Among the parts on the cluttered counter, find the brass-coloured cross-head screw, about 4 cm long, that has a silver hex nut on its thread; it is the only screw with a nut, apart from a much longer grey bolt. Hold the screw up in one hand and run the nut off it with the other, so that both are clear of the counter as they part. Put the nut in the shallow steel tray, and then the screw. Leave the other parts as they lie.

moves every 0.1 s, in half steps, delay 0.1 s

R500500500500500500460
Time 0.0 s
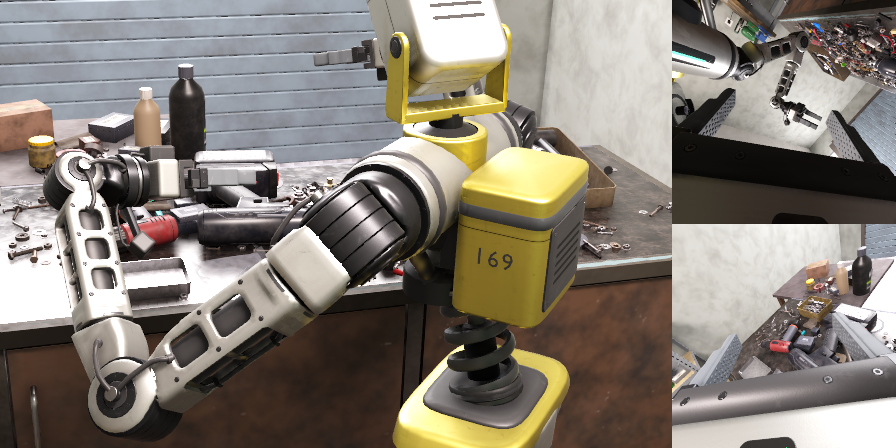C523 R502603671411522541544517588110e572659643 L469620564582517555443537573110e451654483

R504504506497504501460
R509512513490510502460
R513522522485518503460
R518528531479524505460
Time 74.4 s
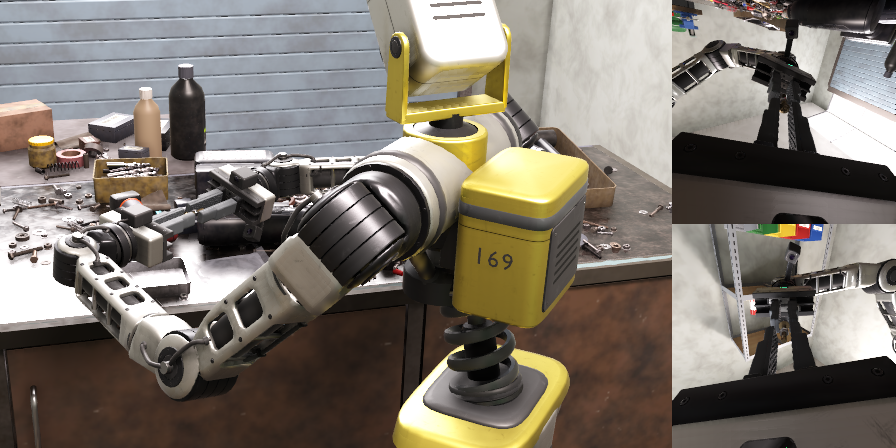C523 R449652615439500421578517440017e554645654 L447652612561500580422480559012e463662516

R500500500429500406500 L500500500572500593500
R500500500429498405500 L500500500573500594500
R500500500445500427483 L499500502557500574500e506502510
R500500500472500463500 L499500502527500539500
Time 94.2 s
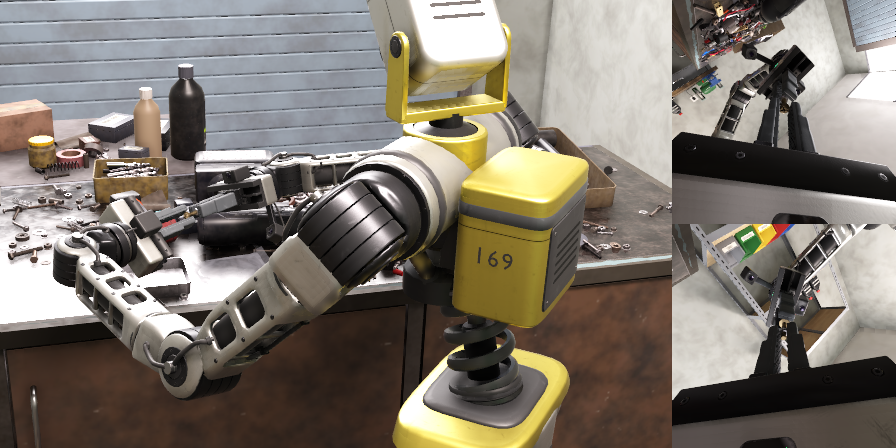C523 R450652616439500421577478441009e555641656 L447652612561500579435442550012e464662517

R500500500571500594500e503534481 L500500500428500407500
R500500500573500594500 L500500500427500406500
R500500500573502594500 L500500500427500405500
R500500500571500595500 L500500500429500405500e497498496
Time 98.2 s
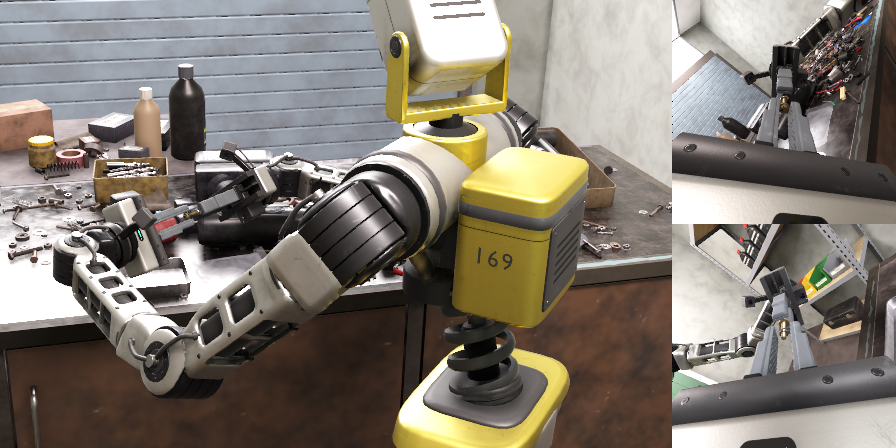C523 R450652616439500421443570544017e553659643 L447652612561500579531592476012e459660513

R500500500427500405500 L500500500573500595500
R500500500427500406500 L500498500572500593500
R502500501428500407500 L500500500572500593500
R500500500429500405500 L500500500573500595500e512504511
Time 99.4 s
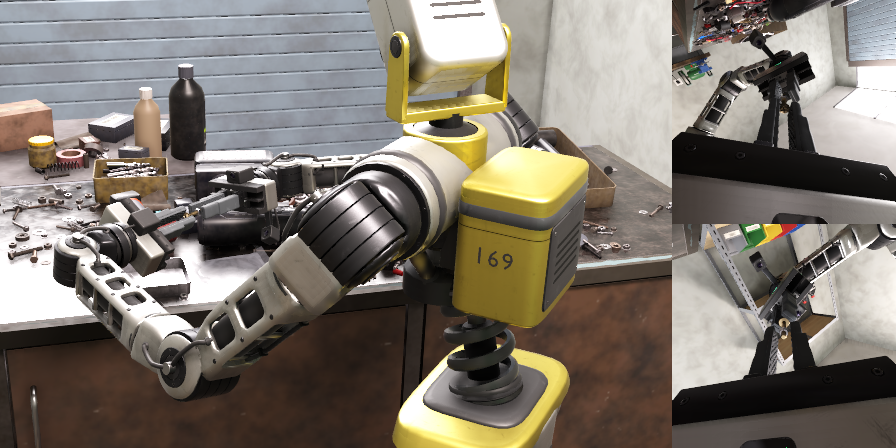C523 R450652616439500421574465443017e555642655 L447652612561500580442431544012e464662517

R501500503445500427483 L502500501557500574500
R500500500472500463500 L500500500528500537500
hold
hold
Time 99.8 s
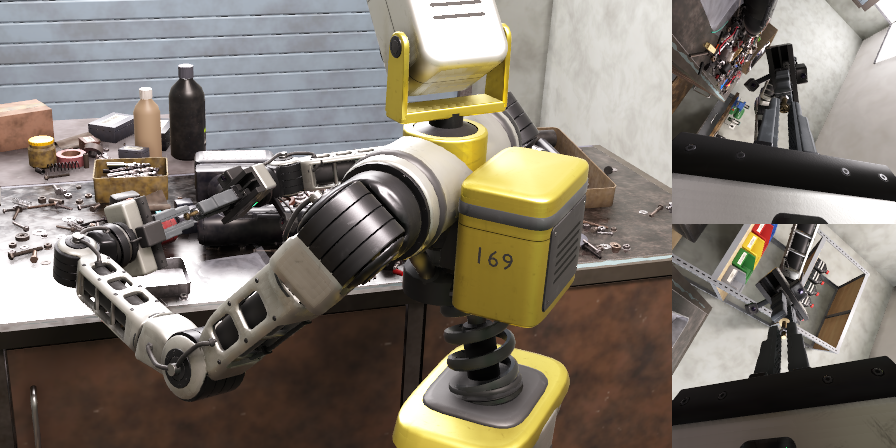C523 R450652616439500421556429457009e555639657 L447652612561500580470407523012e465663518

R500500500518500523500 L500500500484500478500
R500500500544500559500 L500500500456500441500
R500500500565500585500 L500500500435500415500
R500500500572500593500 L500500500428500407500e496500498
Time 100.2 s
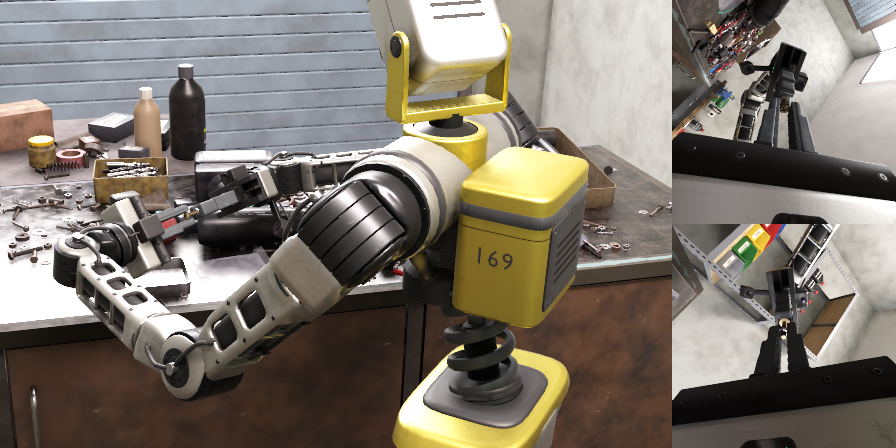C523 R450652616439500420572458445009e555641656 L447652612561500580446426540012e464662518

R500500500571500594500 L500500500428500407500
R500500500571500594500 L500500500428500407500
R500500500571502595500 L500500500427500405500
R500500500572502593500 L500500500427500405500
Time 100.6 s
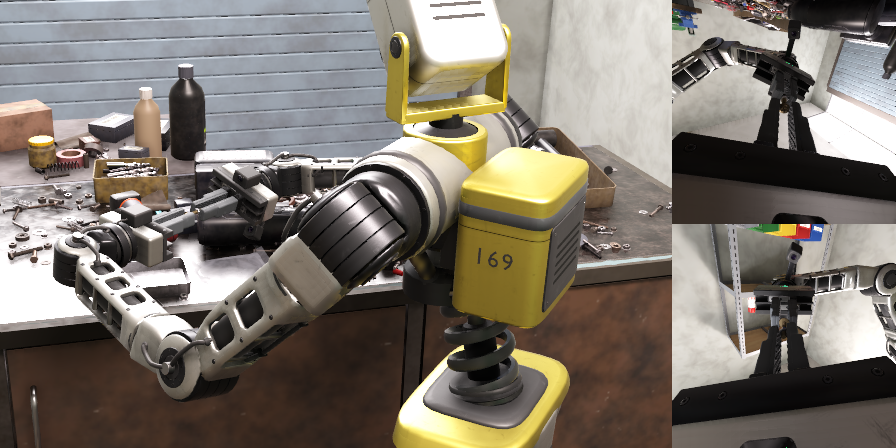C523 R450652616439500420572542445009e555647653 L447652612561500580420503561012e463662517

R500502500573500594500 L500500500429500405500
R498500499573500595500 L500500500428500407500e496498498
R500500500571500594500 L500500500427500406500
R500500500571502594500 L500500500427500405500
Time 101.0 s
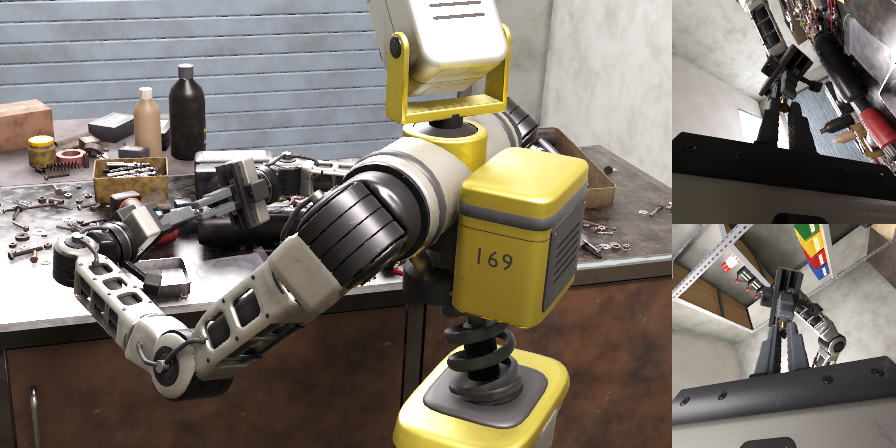C523 R450652616439500420520597484009e555652649 L447652612561500579451578538012e462662515

R500500500572502593500 L500502500427500405500
R500500500572500593500 L500500500428500407500
R500500500571500594500 L500500500428500407500
R498500499573500595500 L500500500427500406500e494496495
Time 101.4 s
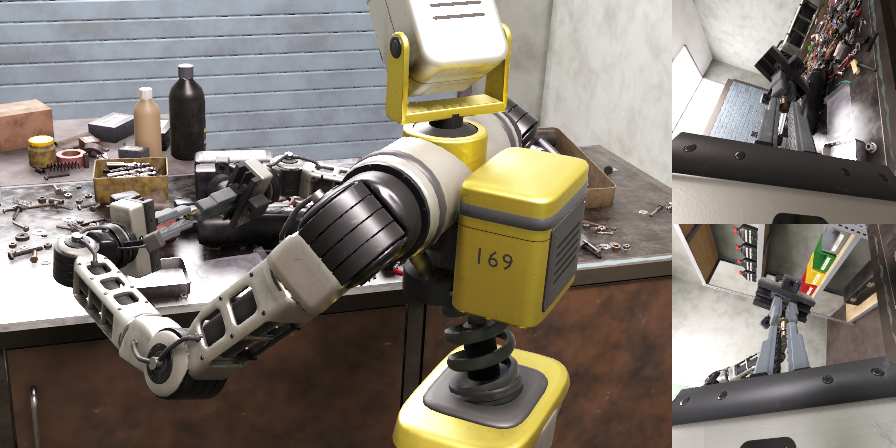C523 R450652616439500420448575540009e554659643 L447652612561500580525595482012e459660513

R498500499573502595500 L500502500427500406500
R500498500571500594500 L500500500429500406500
R500500500571500595500 L500500500427500405500
R500500500571500594500 L500500500427500405500
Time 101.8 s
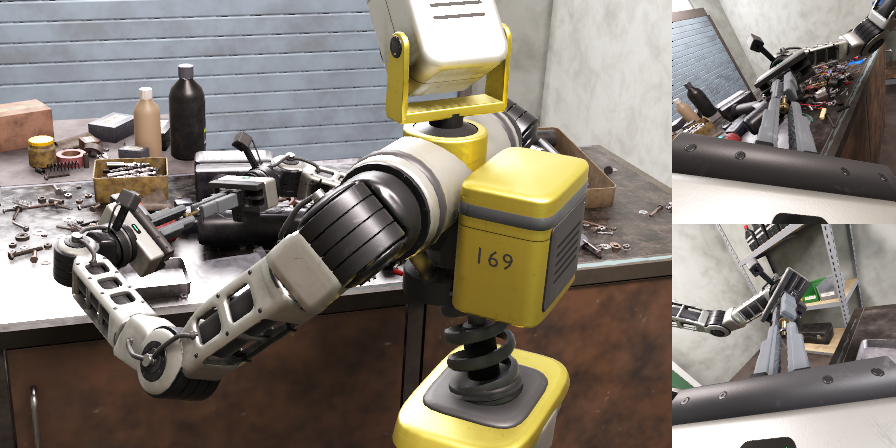C523 R450652616439500420421509560009e552662640 L447652612560499580570547447012e458660512

R500500500571500594500 L500500500428500407500
R500500500571500595500 L500500500429502405500e491494495
R500500500571500594500 L500500500429502406500
R500500500571500594500 L500500500427500405500
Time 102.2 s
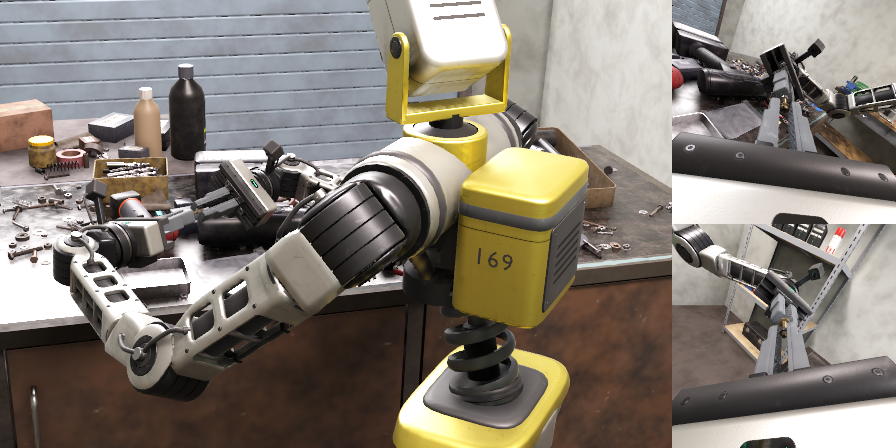C523 R451653617439500420450422538009e550667634 L447653612561500579570453446012e455658510

R498498499557502574500 L500500500443500426500
R498500499528500537500 L500500500472500463500
R500500500
hold
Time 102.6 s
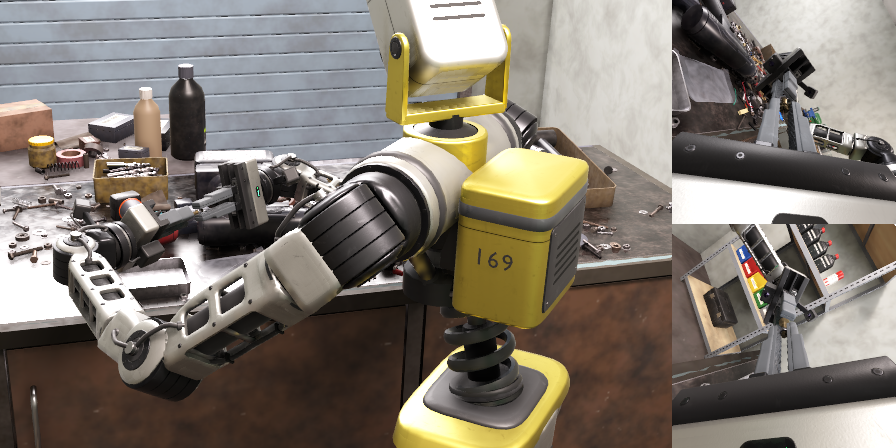C523 R450653617439500421480403515009e549668632 L447653612560501580549421464012e454656508

hold
R500498500500500500510
R500500500500500500508
hold
hold
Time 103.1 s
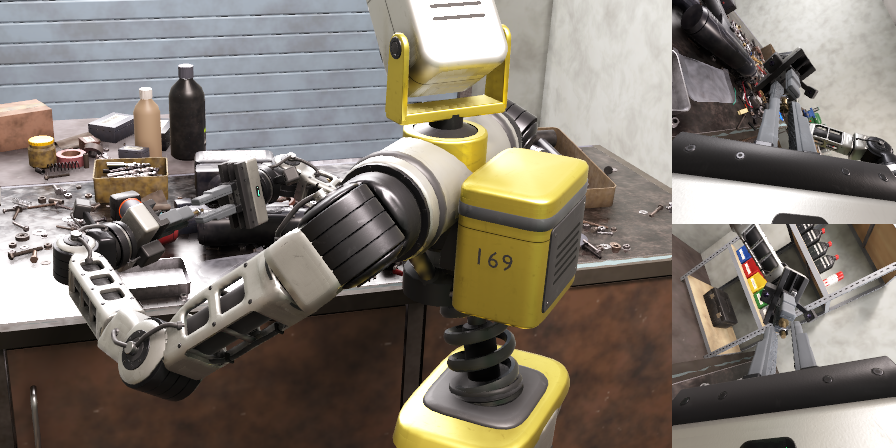C523 R450652617439500421480403515017e549668632 L447652612561500580549421463012e454656509

R500500500483500480500 L500500500517500520500
R500500500455500443500 L500500500545500557500
R500500500435500415500 L500500500565500585500e514510512
R500500500431500406500 L500500500569500594500
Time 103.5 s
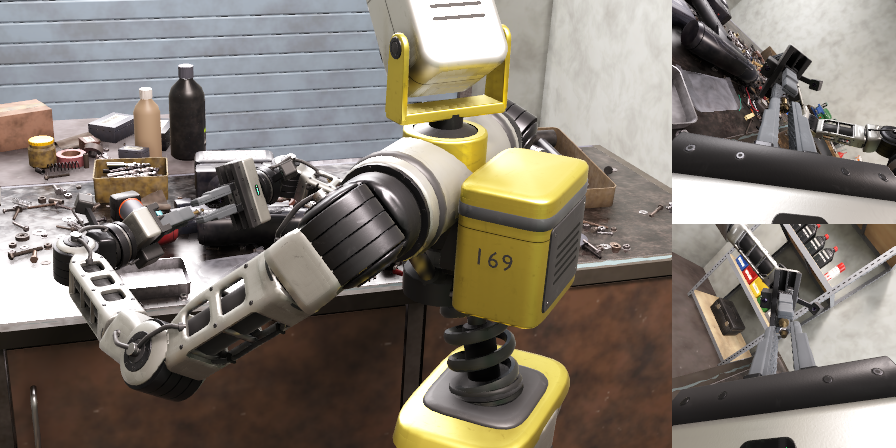C523 R450653616439500421455417535017e550666634 L447652612561500580567446449012e455658510

R500498500429500406500 L502500501571500594500
R500500500427500406500 L500502500571500595500
R500500500427500406500 L500500500571500594500
R500500500429500405500 L500500500573500595500
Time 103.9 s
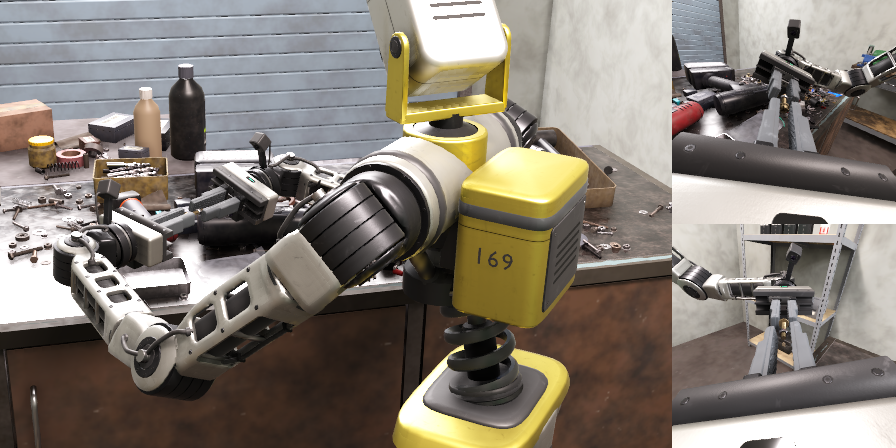C523 R450653616439499421421490561017e552663639 L447653612561500579576529442012e457659511

R500500500429500406500e507484517 L500498500573500594500e514510512
R500500500429500405500 L500500500572500593500
R500500500428500407500 L500500500571500594500
R502500501428500407500 L500500500573500595500
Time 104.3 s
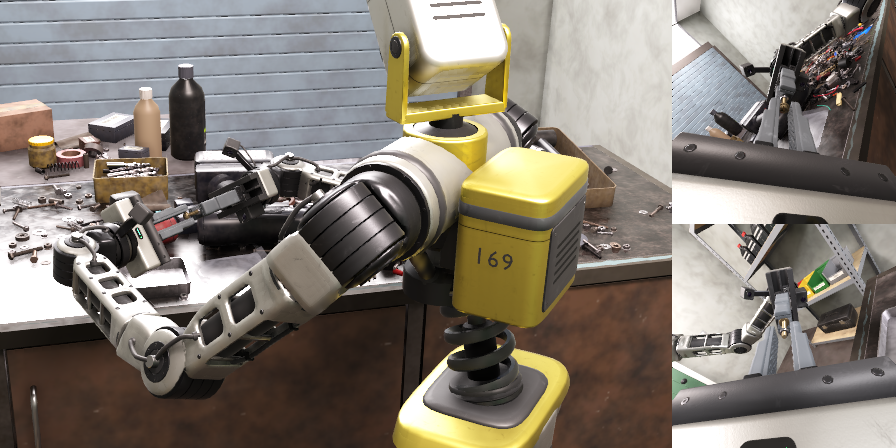C523 R450652616439500421443570544017e554659643 L447652612561500580531592476012e460660513

R500500500427500405500 L502500501573500595500
R500500500427500405500 L500502500571500594500
R499500502429500406500 L500500500571500594500e511506510
R500500500429500406500 L500500500573500594500
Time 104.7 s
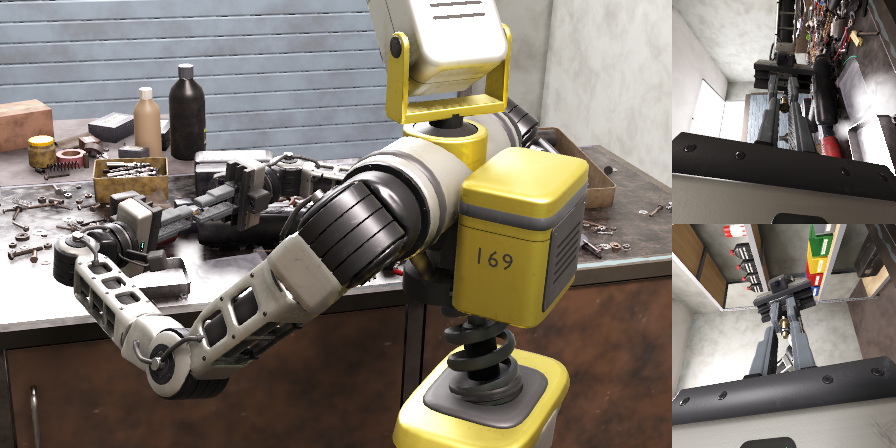C523 R450653616439500421506600495017e555654648 L447653612561500579463589528012e461661515

R500500500428500407500 L502500501573500594500
R500500500428500407500 L500500500571500595500
R500500500429500406500 L500500500571500594500
R500500500429500406500 L500500500573500595500
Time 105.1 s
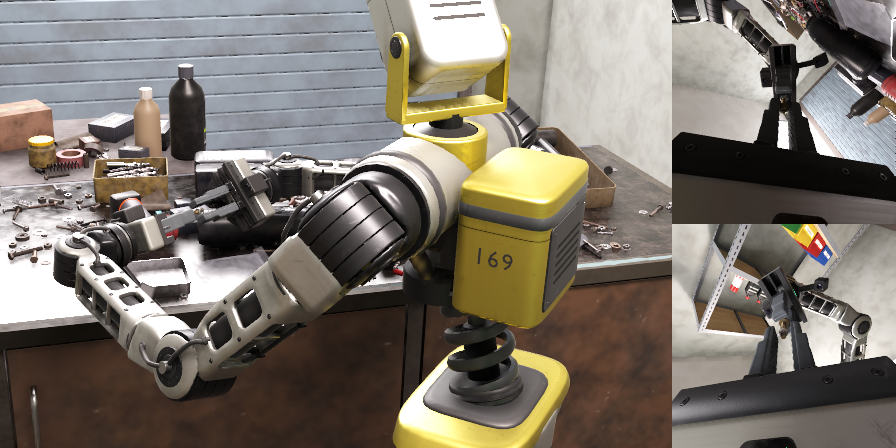C523 R450652616439500421564559451017e555648652 L447653612561500580422522559012e463662516

R502500501428500407500 L500500500573500595500e509502509
R500500500428500407500 L500498500571500594500
R500500500427500405500 L500498500571500594500
R500500500427498405500 L500500500571500595500
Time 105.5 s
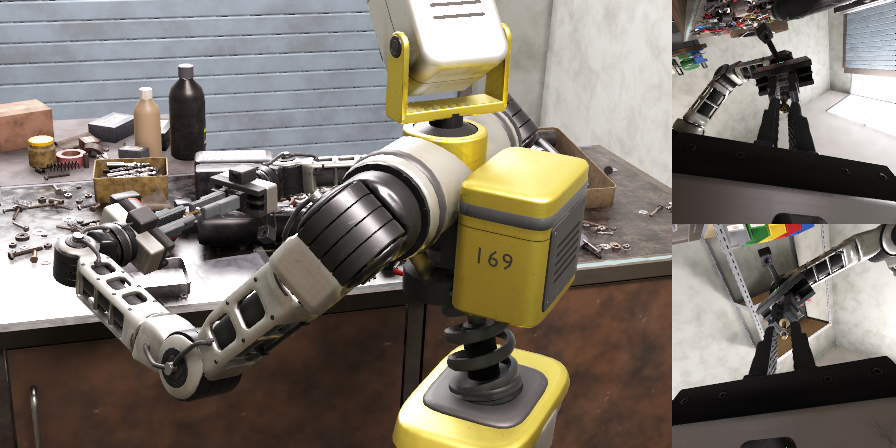C523 R450652616439500421578487439017e555644655 L447652612560500580432448552012e464662517

R500500500445500427483 L500500500557502574500
R500500500473500464500 L500500500528502537500
hold
hold
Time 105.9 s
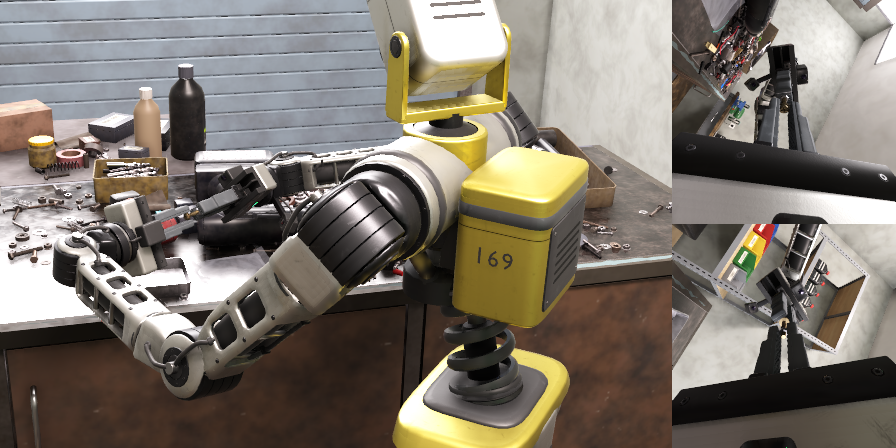C523 R450652616439500421557430456009e555639657 L447653612561500579470408523012e464662518

R500500500516500522500 L500500500484500478500
R500500500542500558500 L500500500458498442500e502502501
R500500500565500585500 L500500500435500415500
R500500500572500593500 L500500500428500407500
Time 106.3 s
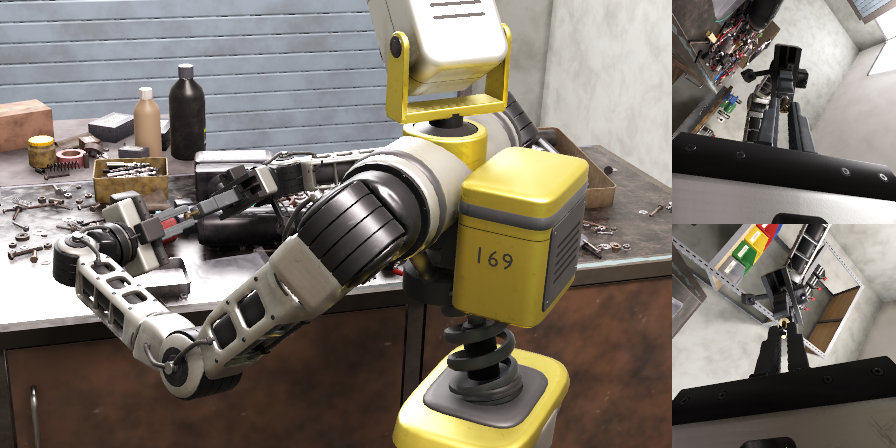C523 R450652616439500421572458445009e555642655 L447652612561500580447425540012e464662518

R500500500571500595500 L500500500429500405500
R500502500571500594500 L500500500429500406500e497502496
R500502500572502593500 L500500500427500405500
R500500500573502594500 L500500500427500406500
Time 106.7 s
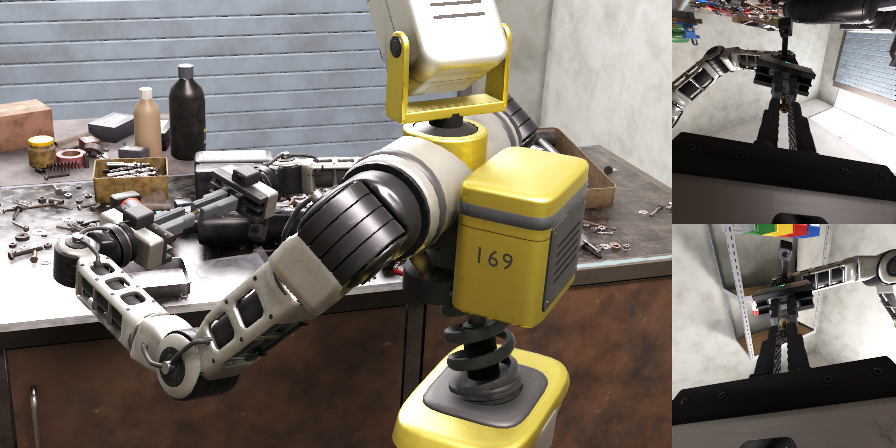C523 R450652617439499421572542445009e556648652 L447653612561500580421503561012e463662516

R500500500573500594500 L500498500428500407500
R500500500571500594500 L500500500429500406500e496498495
R500502500571500594500 L500500500427500405500
R500500500573500594500 L500500500427500405500
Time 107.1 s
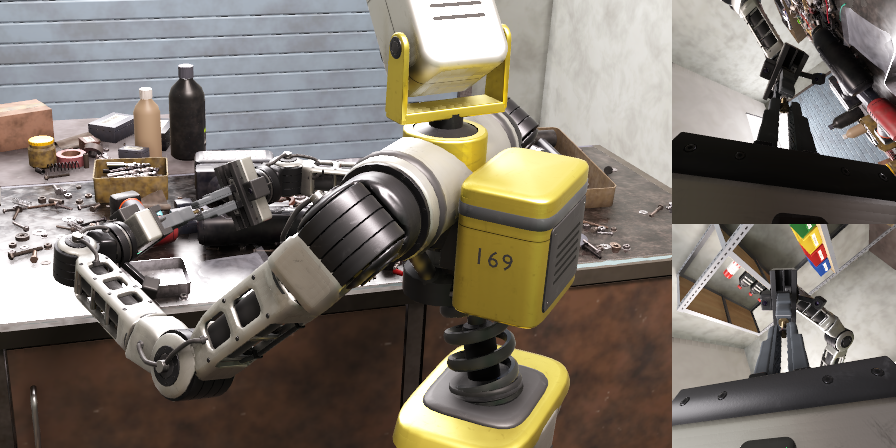C523 R450652617439500421528593478009e555652649 L447652612561500580444571543012e462662515

R500500500573500594500 L500500500428500407500
R500500500571500594500 L501500498428500407500e496498495
R500500500571500594500 L500500500427500406500
R500500500571502594500 L500500500427502405500
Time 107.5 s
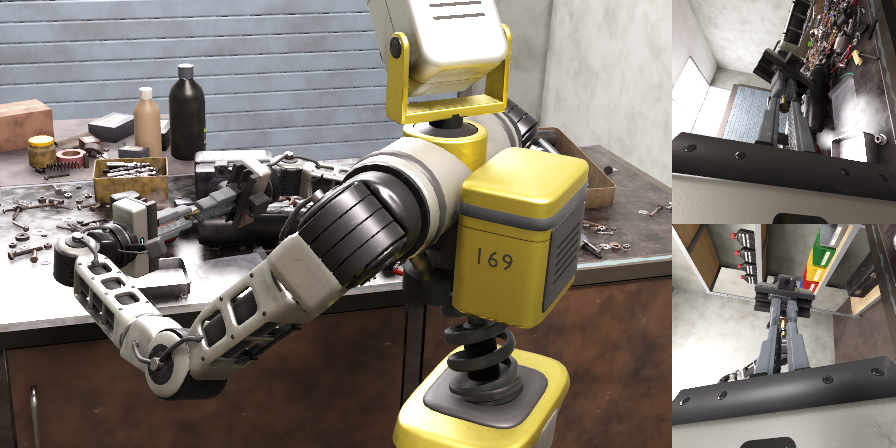C523 R451653617440500420454582535009e554659643 L447652612560500580516598488012e460661514

R500500500571502595500 L500502500427502405500
R500500500571500594500 L500502500429500406500
R500498500572500593500 L500500500428500407500
R500498500571500595500 L498500499427500406500
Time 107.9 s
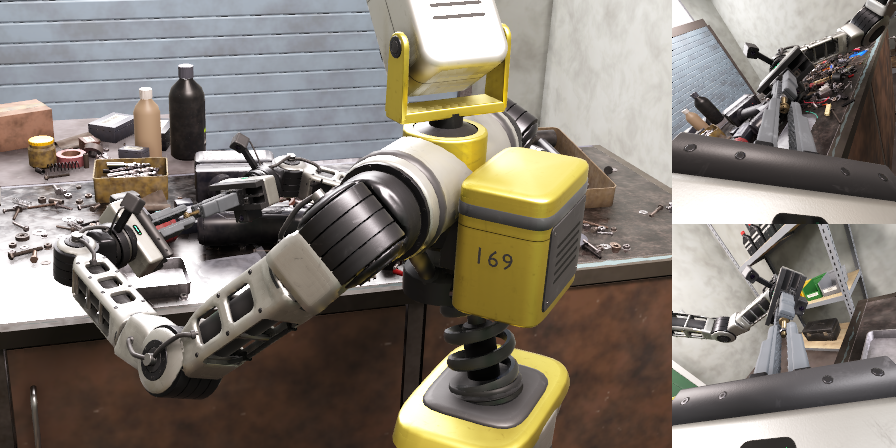C523 R451653617439500421422519560009e553662640 L447652612561500579566557450012e458660512

R500498500573500595500 L500500500427500406500e492496494
R500500500573500595500 L498502499427500405500
R500500500571500594500 L500500500429500406500
R500498500571500595500 L498500499429500405500
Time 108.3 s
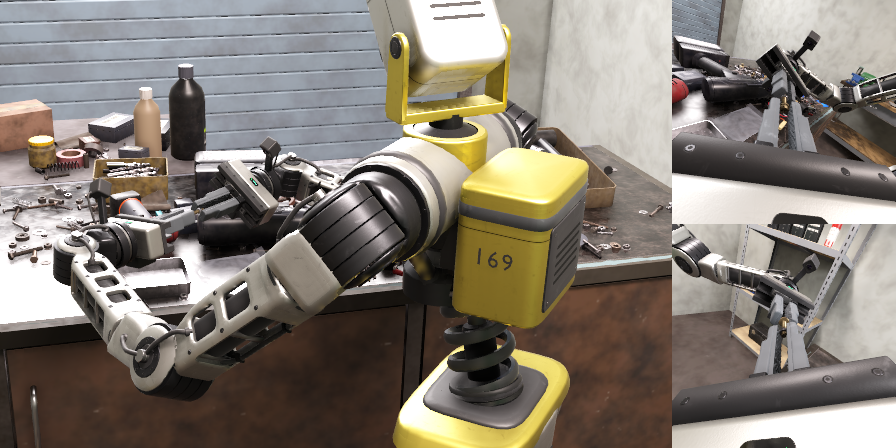C523 R451653617439500421438437547009e551666635 L447652612561500579577473441012e456658511

R500500500557500574500 L500500500443500426500
R500500500528500537500 L500500500472500463500
hold
hold
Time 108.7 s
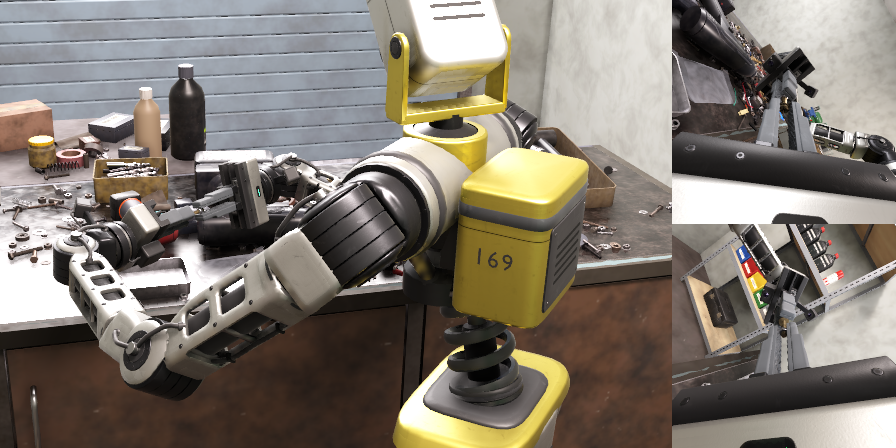C523 R451653617439500421480403515009e549668632 L447652612561500579549421463012e454657509

R501500498500500500510 L500500500500500500500
R500500500500500500508
L500500500
hold
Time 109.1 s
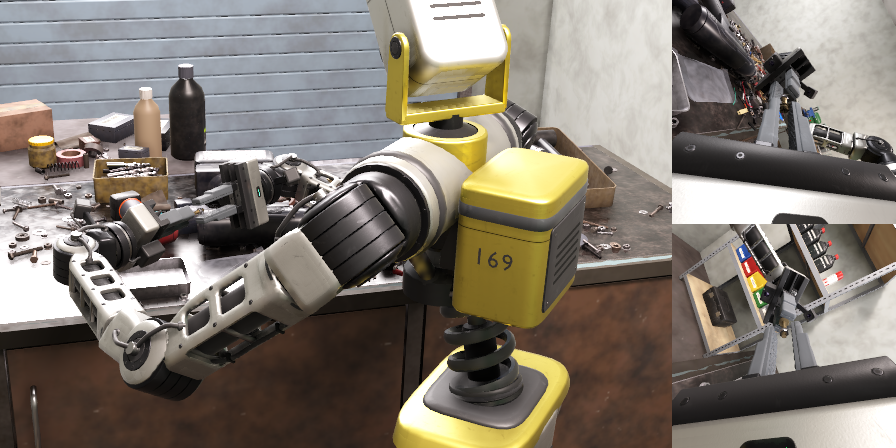C523 R451653617439500421480403515017e549668632 L447652612561500579549421463012e454657509

R500500500494500495500 L500500500505500507500
R500500500470500462500 L500500500530500538500
R500500500443498426500 L500500500555500573500
R500498500432498409500 L500500500568500591500e516512513
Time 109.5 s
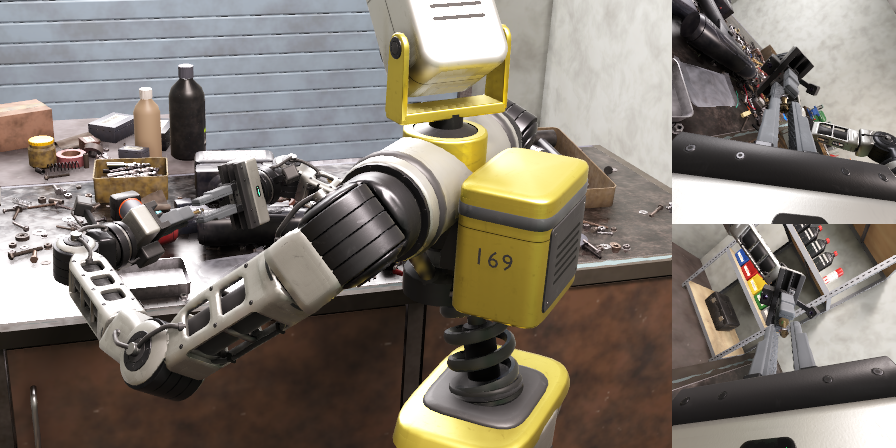C523 R451653617439500421470408524017e549667633 L447652612561500580557431456012e454657509

R500500500429500406500 L500498500571500594500
R500500500427500405500e511490514 L502500501571500594500
R500500500427500406500 L502500501573500595500
R500500500429500406500 L500500500573500594500
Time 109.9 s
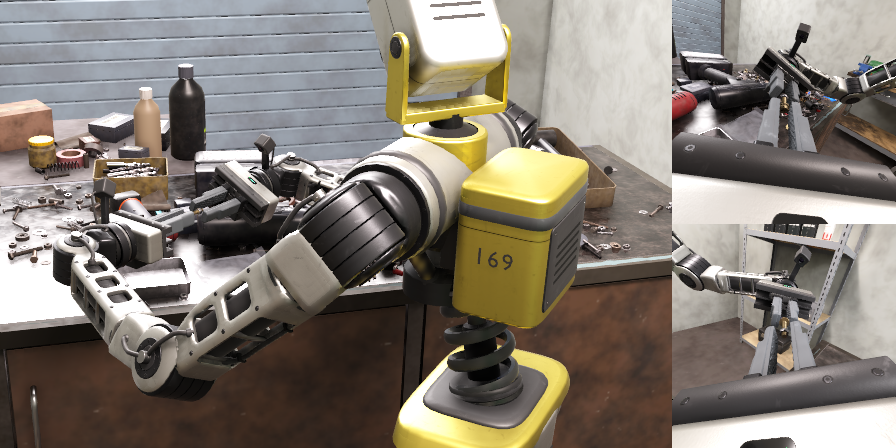C523 R451652617439500421425468558017e551664637 L447652612561501580579508440012e457659511

R502500501429500406500 L500500500572500593500
R502500501429500405500 L500500500571500595500
R500500500427500406500 L500500500571500594500
R500500500427500406500 L500500500571500595500
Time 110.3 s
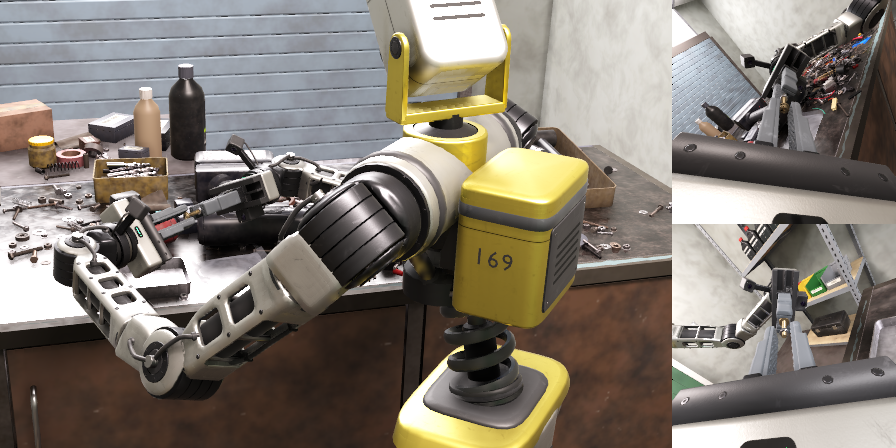C523 R451652617439500420432552552017e553661641 L447652612561500580546582465012e459660513

R500500500429500406500 L500502500571500594500e512506511
R499500502429500406500 L500500500573500595500
R500500500429500405500 L500500500573500594500
R500500500429500405500 L500500500572500593500
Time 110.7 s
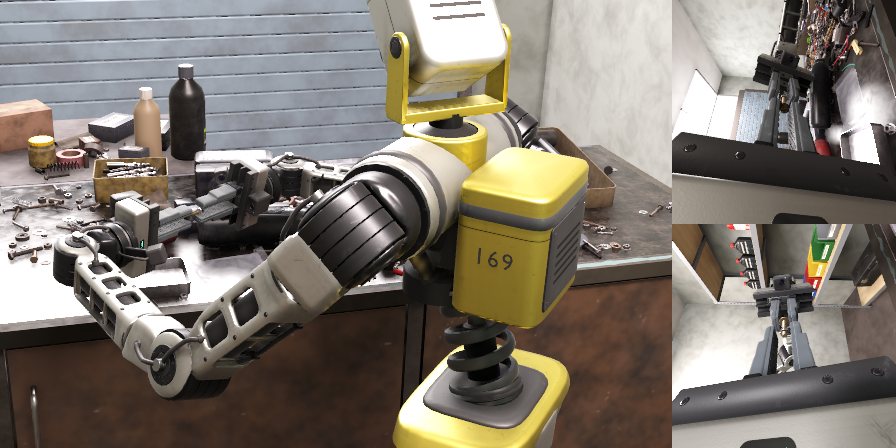C523 R451652617439500421497600502017e555655647 L447653612560500580471593522012e461661515

R502500501429500406500 L500500500571500594500
R502500501427500406500 L500500500573500595500
R500500500428500407500 L500500500573500595500e510504512
R500500500429500406500 L500500500571500594500
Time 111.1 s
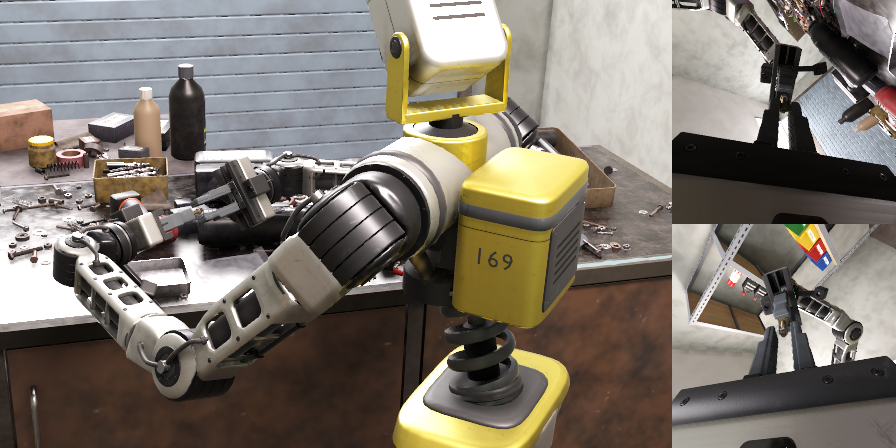C523 R451652617439500421553575459017e556650651 L447652612561500580428542555012e462662516

R499500502429500406500 L500500500571500594500
R500500500427500406500 L500498500571500595500
R500500500427500406500 L500500500571500594500
R502500501429498406500 L502500501573502595500
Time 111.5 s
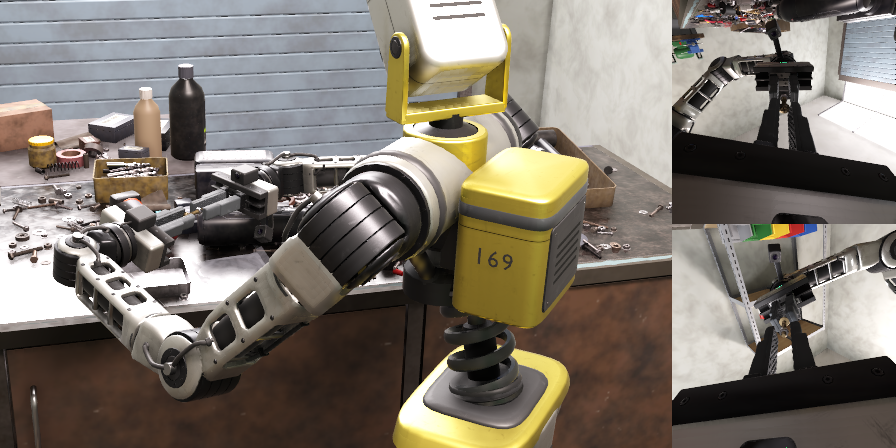C523 R451653617439500421579497439017e556645654 L447652612560500580428458555012e464662517

R502500501435498413483 L500500500567502588500e506500510
R500500500458500445500 L500500500543500556500
R500500500484500478500 L500500500
hold
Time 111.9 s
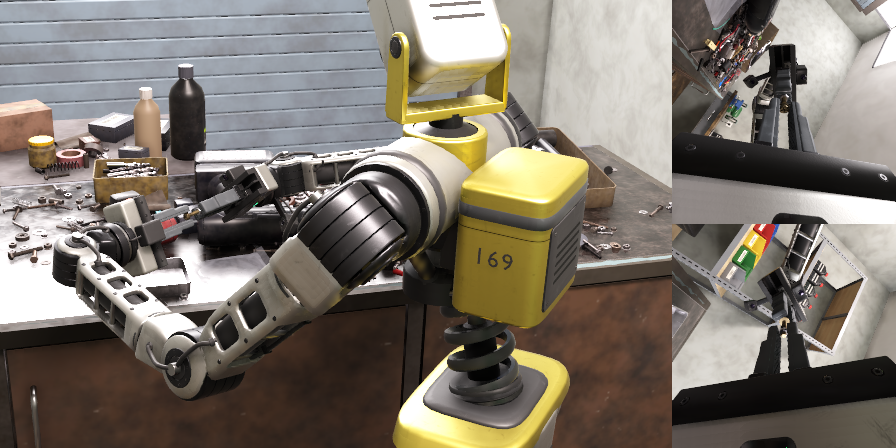C523 R451653617439500421557430456009e555639657 L447653612561500580470408523012e465663518

R500500500505500507500 L500500500495500493500
R500500500529500540500 L500500500470500462500
R500500500557500574500 L500500500445500427500
R500500500570500592500 L500500500432500409500
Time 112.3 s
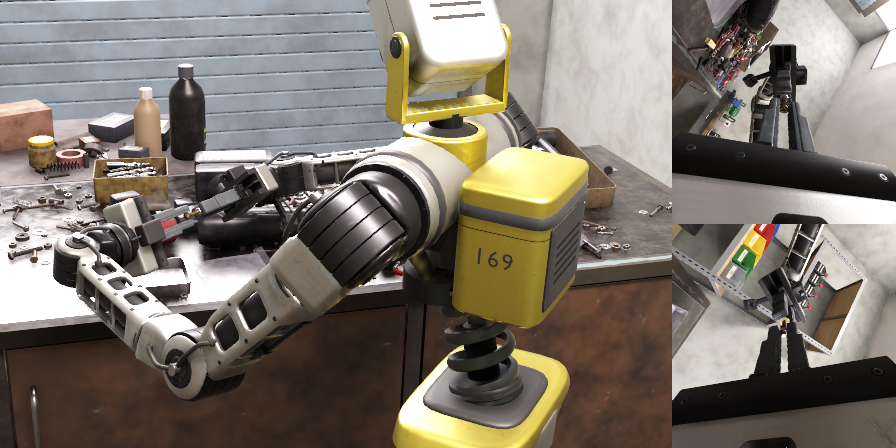C523 R451653617439500421568448448009e555642656 L447652612561500579453419536012e464662518

R500500500571500594500 L500500500428500407500
R498500499571500595500 L500500500427500406500e496498498
R498500499572502593500 L500500500427500405500
R500500500572502593500 L500500500429500406500
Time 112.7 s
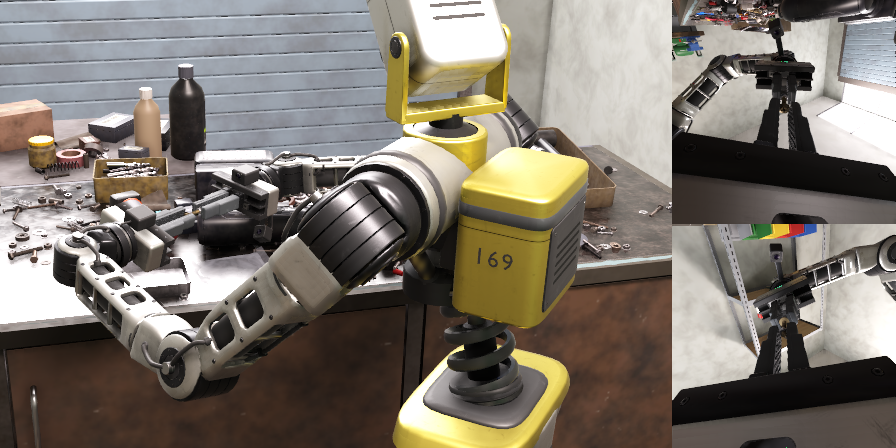C523 R451652617439500421575532442009e556647652 L447652612560500580421492560012e463662517

R500500500573500595500 L500500500428500407500
R500500500573500595500 L500500500427500406500
R501500498572500593500 L500500500427500405500e496498495
R501500498572500593500 L500500500427500405500
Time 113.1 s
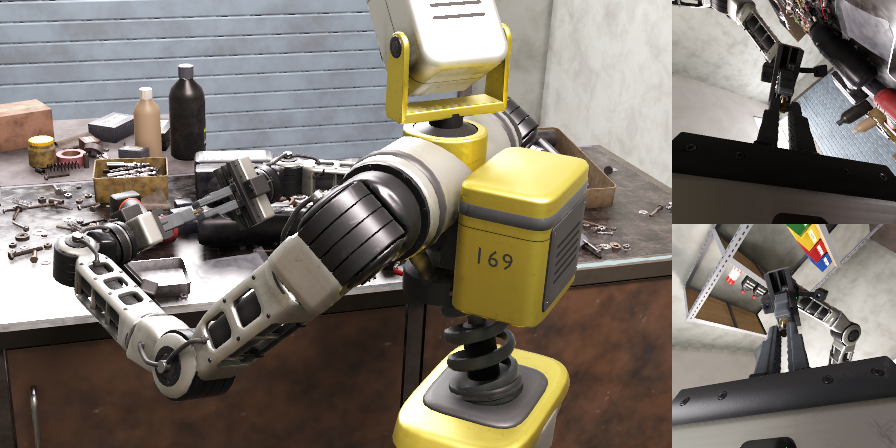C523 R451652617439500421536589472009e556652650 L447652612561500579438563547012e462661515

R500500500571500595500 L499500502428500407500
R500500500571500594500 L499502502428500407500
R500500500572500593500 L500502500427500406500
R499500497573500595500 L500500500427500406500e495498493
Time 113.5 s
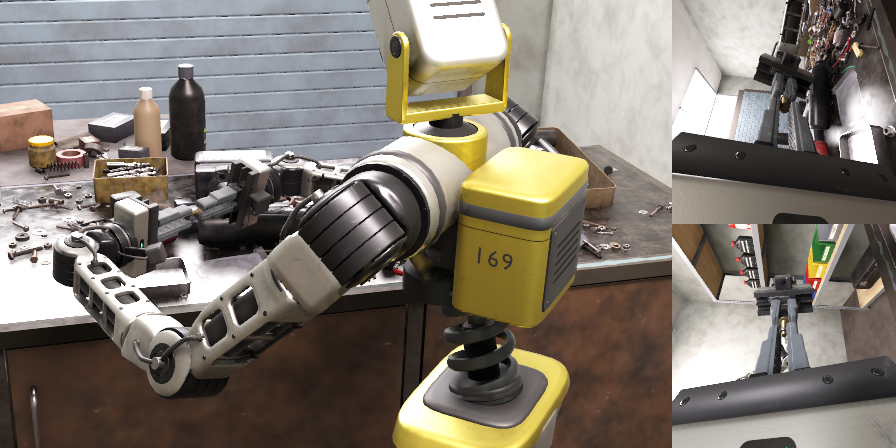C523 R451653617439500421470592523009e555657645 L447652612561500579499600501012e460661514

R498500499573500595500 L500500500427500406500
R500500500571500594500 L500500500427500405500
R500498500571500595500 L500500500429500405500
R500500500571500594500 L500500500428500407500
